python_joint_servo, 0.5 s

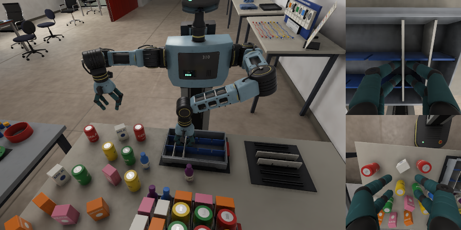R joints 110 96 -87 124 101 -110 -61, 331 -400 230, 0 0 -100, 0 100 0, 45, tips 19 -30 131, 19 31 131, -19 31 131, -19 -31 131. L joints 95 4 -108 93 -85 71 -8, 389 -62 44, 0 0 -100, -10 -100 0, 9, tips 18 13 130, 19 -12 131, -19 -12 131, -19 12 131. Torso joints 673. Base. Camera 937 -33 703, -75 -11 -66, -9 99 -6
right.servo_j([1.920, 1.681, -1.521, 2.157, 1.765, -1.922, -1.061])
right.gripper.move(0.045)
right.move_thumb(0.019, -0.030, 0.131)
right.move_index(0.019, 0.031, 0.131)
right.move_middle(-0.019, 0.031, 0.131)
right.move_ring(-0.019, -0.031, 0.131)
left.servo_j([1.663, 0.069, -1.893, 1.618, -1.487, 1.247, -0.146])
left.gripper.move(0.009)
left.move_thumb(0.018, 0.013, 0.130)
left.move_index(0.019, -0.012, 0.131)
left.move_middle(-0.019, -0.012, 0.131)
left.move_ring(-0.019, 0.012, 0.131)
torso.move(0.673)
base.move(0.000, 0.000, 0.000)

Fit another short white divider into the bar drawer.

right.servo_j([1.921, 1.682, -1.521, 2.159, 1.766, -1.922, -1.060])
left.servo_j([1.694, 0.084, -1.864, 1.637, -1.460, 1.276, -0.149])
left.gripper.move(0.014)
left.move_thumb(0.018, 0.015, 0.131)
left.move_index(0.019, -0.015, 0.131)
left.move_middle(-0.019, -0.016, 0.131)
left.move_ring(-0.019, 0.015, 0.131)
